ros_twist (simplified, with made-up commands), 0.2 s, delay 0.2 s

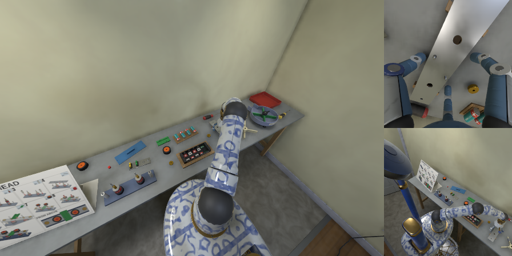R 484 -408 24, 0 0 -100, 0 100 0, 97, tips 0 -57 147, 49 28 147, -49 28 147. Base. Camera 10 113 803, 59 -32 -74, -48 -88 0

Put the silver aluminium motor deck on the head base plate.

twist: {linear: {x: 0.000, y: 0.000, z: 0.000}, angular: {x: 0.00, y: 0.00, z: 0.00}}
gripper: {position: 0.079}
thumb: {thumb_x: 0.000, thumb_y: -0.037, thumb_z: 0.000}
index: {index_x: -0.005, index_y: -0.001, index_z: 0.000}
middle: {middle_x: 0.002, middle_y: -0.001, middle_z: 0.000}
cmd_vel: {linear: {x: 0.000, y: 0.000}, angular: {z: 0.00}}
